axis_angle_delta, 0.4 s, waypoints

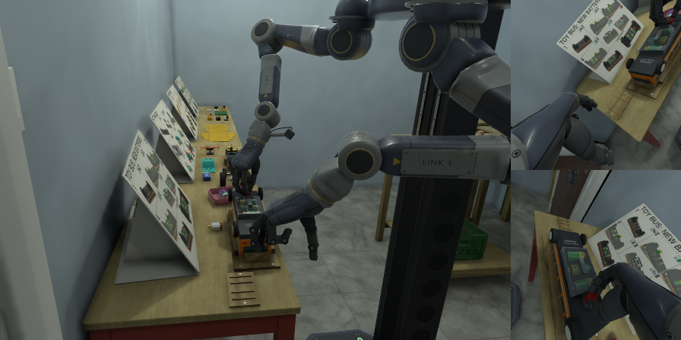R 378 -149 112, 0 0 -100, 71 70 0, 13, tips 14 33 123, 24 59 125, 7 62 125, -9 41 59, -21 40 54. L 349 257 156, 0 0 -100, -91 42 0, 90, tips 15 6 124, 24 -100 126, 7 -100 125, -10 -41 66, -22 -39 59. Base. Camera 496 844 530, -13 -93 -34, -99 13 2

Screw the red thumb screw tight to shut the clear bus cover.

right position: 0.1 0.1 -0.2; rotation: 0.01 -0.01 -1.00 29.3; gripper: 0.0; thumb: 0.2 0.4 -0.1; index: 0.0 -0.1 -0.1; middle: 0.0 -0.3 -0.1; ring: 0.0 0.0 0.0; little: 0.0 0.0 0.0
left position: 0.0 0.0 0.0; index: 0.0 0.0 0.0; middle: 0.0 0.0 0.0; ring: 0.0 0.0 0.0; little: 0.0 0.0 0.0
base: 0.0 0.0 0.0
